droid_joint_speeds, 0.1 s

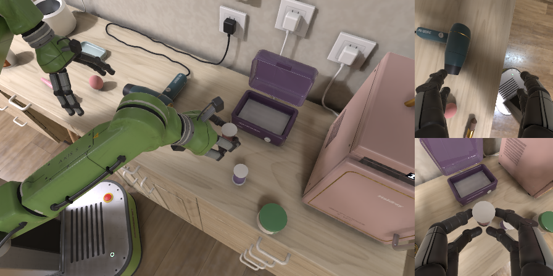R joints -15 -15 69 55 157 81 -114, 636 -46 133, 62 17 -77, 27 -96 0, 32, tips 18 -24 146, 18 25 146, -18 11 143, -18 -11 143. L joints 14 -38 41 129 127 163 161, 339 180 144, 29 -25 -92, -56 -82 5, 126, tips 18 74 147, 18 -74 147, -18 -74 147, -18 74 147. Torso joints 667. Camera 533 -324 653, 11 48 -87, 97 -26 -2

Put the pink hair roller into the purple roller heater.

[-0.13, 1.07, -0.55, -0.75, -0.03, -0.25, 0.27, 0.86, 0.000, 0.000, 0.000, 0.000, 0.000, 0.000, 0.000, 0.000, 0.000, 0.000, 0.000, 0.000, 0.00, 0.00, -0.02, 0.01, 0.00, -0.01, 0.01, 0.00, 0.000, 0.000, 0.000, 0.000, 0.000, 0.000, 0.000, 0.000, 0.000, 0.000, 0.000, 0.000, 0.002]
